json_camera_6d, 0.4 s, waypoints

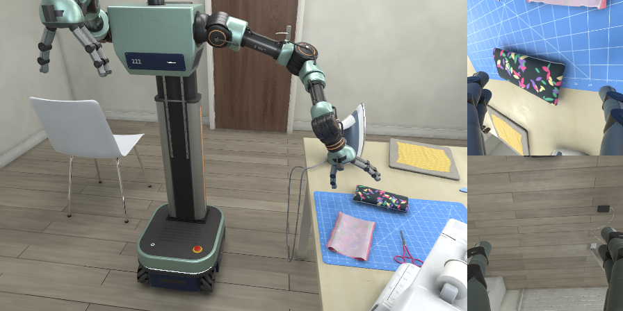R -364 -200 728, 0 88 48, 99 7 -12, 126, tips 0 -75 146, 12 74 147, -12 74 147. L 416 86 1100, 53 77 36, -78 27 57, 126, tips 0 75 145, 12 -74 147, -12 -74 147. Camera 1448, 0 -88 -48
{"right": {"position": [-0.364, -0.200, 0.728], "rotation": [0.141, -0.479, 0.867, 0.990, 0.070, -0.122], "gripper": 0.126, "thumb": [0.000, -0.075, 0.146], "index": [0.012, 0.074, 0.147], "middle": [-0.012, 0.074, 0.147]}, "left": {"position": [0.416, 0.086, 1.100], "rotation": [-0.336, 0.581, -0.741, -0.778, 0.272, 0.566], "gripper": 0.126, "thumb": [0.000, 0.075, 0.145], "index": [0.012, -0.074, 0.147], "middle": [-0.012, -0.074, 0.147]}}

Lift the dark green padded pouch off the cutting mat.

{"right": {"position": [-0.364, -0.200, 0.728], "rotation": [0.141, -0.478, 0.867, 0.990, 0.069, -0.123], "gripper": 0.126, "thumb": [0.000, -0.075, 0.146], "index": [0.012, 0.074, 0.147], "middle": [-0.012, 0.074, 0.147]}, "left": {"position": [0.419, 0.071, 1.107], "rotation": [-0.210, 0.601, -0.771, -0.813, 0.330, 0.479], "gripper": 0.126, "thumb": [0.000, 0.075, 0.145], "index": [0.012, -0.074, 0.147], "middle": [-0.012, -0.074, 0.147]}}
